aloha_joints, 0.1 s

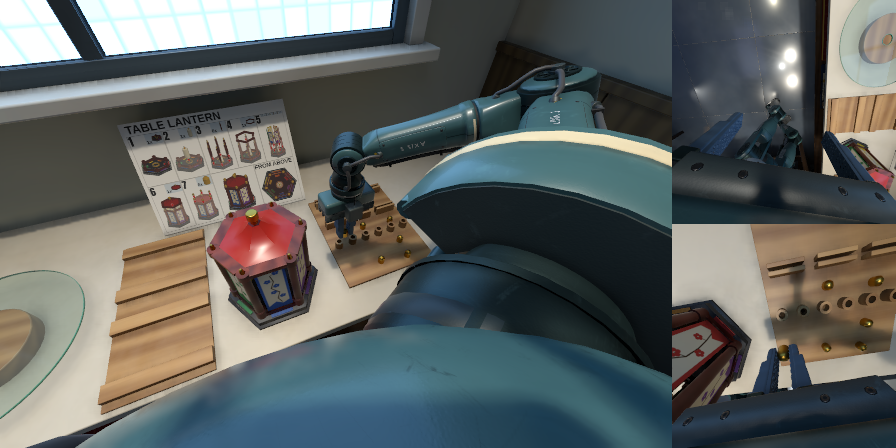R joints 78 85 -102 118 -103 70 60, 337 -386 894, 1 0 -100, -40 -92 0, 16. L joints 145 77 -111 122 -61 112 -87, 299 332 1200, -1 0 -100, 70 -71 0, 110. Torso joints 446. Base. Head -49 48. Camera 81 -60 1373, 44 -51 -74, -76 -66 0
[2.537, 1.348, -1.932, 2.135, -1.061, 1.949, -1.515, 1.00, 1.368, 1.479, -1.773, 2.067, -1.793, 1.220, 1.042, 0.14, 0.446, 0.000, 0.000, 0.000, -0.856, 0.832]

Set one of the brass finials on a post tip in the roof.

[2.537, 1.348, -1.932, 2.135, -1.061, 1.949, -1.516, 1.00, 1.442, 1.479, -1.683, 2.157, -1.716, 1.378, 0.996, 0.00, 0.446, 0.000, 0.000, 0.000, -0.855, 0.832]
